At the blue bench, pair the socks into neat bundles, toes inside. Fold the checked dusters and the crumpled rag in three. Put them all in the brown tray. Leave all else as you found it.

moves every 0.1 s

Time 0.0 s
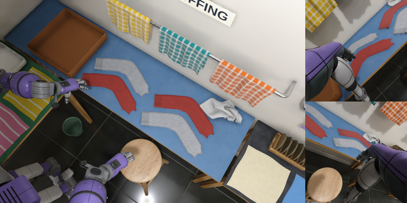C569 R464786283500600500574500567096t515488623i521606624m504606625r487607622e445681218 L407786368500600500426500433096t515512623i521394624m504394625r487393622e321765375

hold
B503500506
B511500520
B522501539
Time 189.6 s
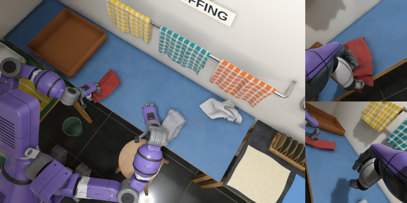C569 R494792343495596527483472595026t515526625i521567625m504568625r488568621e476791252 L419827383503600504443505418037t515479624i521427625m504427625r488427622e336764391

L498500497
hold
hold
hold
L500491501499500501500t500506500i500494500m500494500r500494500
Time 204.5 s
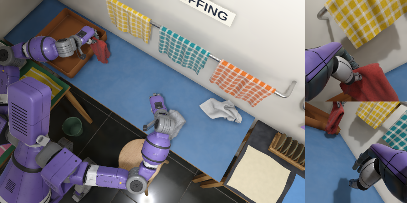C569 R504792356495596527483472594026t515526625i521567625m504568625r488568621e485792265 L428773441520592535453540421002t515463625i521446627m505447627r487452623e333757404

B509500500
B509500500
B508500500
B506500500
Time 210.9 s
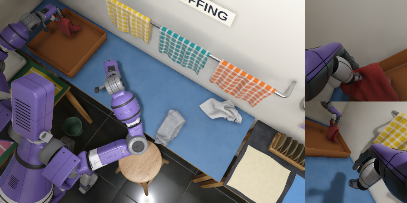C569 R449779395494596527478473594026t515526625i521567625m504568625r488568621e484785307 L365797495517592535459539417002t515464625i521446627m505447628r487452623e297779405

L495510490498501501500
L494510489498500501500
L494509489497500502500
L494510489497500502500
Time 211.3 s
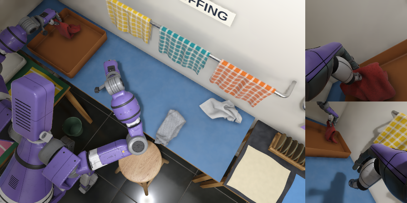C569 R448779395494596527478473594026t515526625i521567625m504568625r488568621e484785307 L362802490515594531458535416002t515464625i521446627m505447628r487452623e293781403

L495510490497500501500
L494510490497500501500
L495510489497500501500
L495509490497500501500
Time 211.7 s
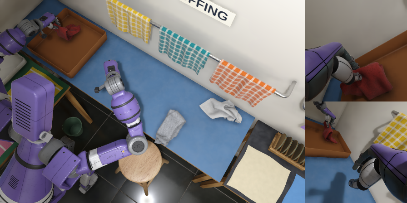C569 R449779395494596527478473594026t515526625i521567625m504568625r488568621e484785307 L360806486513595528457531415002t515464625i521446627m505447628r487452623e289782401

L496508491497500501500
L496506493498500501500
L497504494498500501500
L498502497
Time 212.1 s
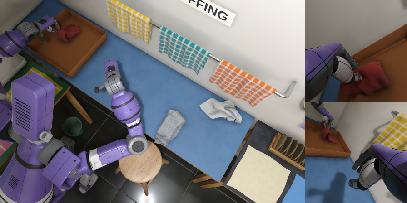C569 R449779395494596527478473594026t515526625i521567625m504568625r488568621e484785307 L358809483512596525457528414002t515464625i521446626m505447628r487452623e287782400

L500501499
hold
hold
hold
R502501497 L504492503501500500500
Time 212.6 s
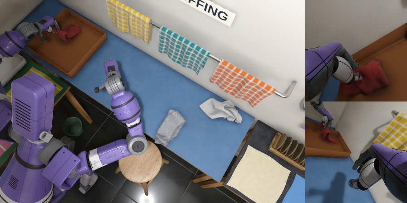C569 R449779395494596527478473594026t515526625i521567625m504568625r488568621e484785307 L358809482512596524457527414002t515464625i521446626m505447628r487452623e287782400

R505502495 L507482506502500499500
R509503492 L511472509503500498500
R511503490 L512468511504500498500e513489508
R513504488500499500500 L512466510504500498500
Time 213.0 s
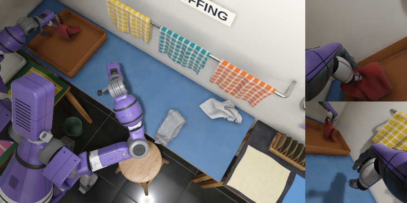C569 R452780392494596527478473594026t515526625i521567625m504568625r488568621e485786303 L363797486514595528457532415002t515464625i521446627m505447628r487452623e292780402

R513504487 L510467508504499498500
R513503487 L507468506504499498500
R513503488 L505471503504500499500
R514503487 L504470498504501499500
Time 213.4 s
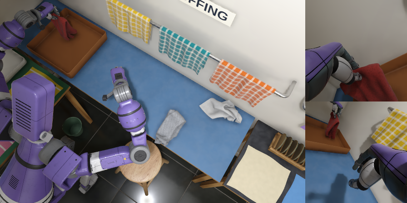C569 R458782386493596527477472593026t515526625i521567625m504568625r488568621e486788297 L366785488516593533458537417002t515464625i521446627m505447628r487452623e296776404

R515503486e504501480 L505470492
R515503485 L508469485502501499500
R516503485 L512470480
R516503486 L515472475501501499500e503487499
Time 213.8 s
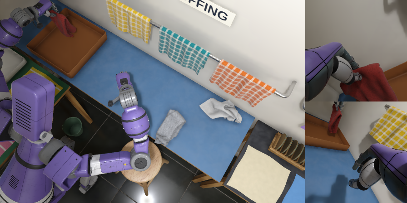C569 R463783381493596527477472593026t515526625i521567625m504568625r488568621e488789289 L369773483518592535458539418002t515464625i521446627m505447628r487452623e297772404

R517503486 L517475472e502487498
R516503486 L517480469501501500500
R514503487 L518486470501502500500
R511502489 L518493471e504500502
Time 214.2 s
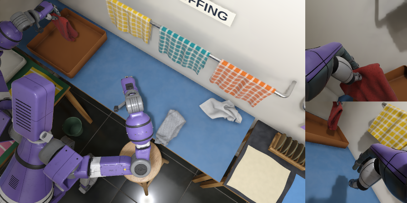C569 R469784375493596527477472593026t515526625i521567625m504568625r488568621e488790283 L376765471519591536457541420002t515464625i521446627m505447628r487452623e298768404

R510502491 L517497472e505502503
R509502492 L517500472500501500500e504501502
R508502492 L517500473e504497501
R508503492 L518500471500502500500
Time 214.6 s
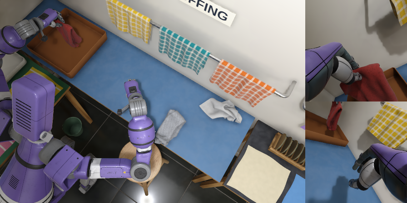C569 R474785371493596527477472593026t515526625i521567625m504568625r488568621e488791279 L384764458519591537456541421002t515464625i521446627m505447628r487452623e300769405

R507502493 L519499470
R507502494 L519500469
R507502494 L519500469499501500500
R507502494 L520500469499502500500
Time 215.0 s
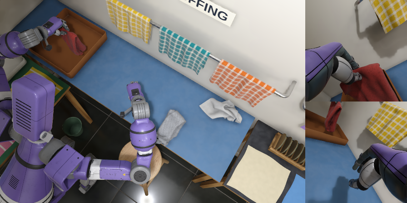C569 R476786369493596527477472593026t515526625i521567625m504568625r488568621e488791275 L391764447520591536454541421002t515464625i521446627m505447628r487452623e303767405

R506502494 L520500468
R505502494 L520500468500501500500e517496505
R505502494 L519500468500501500500
R505502494 L520501468
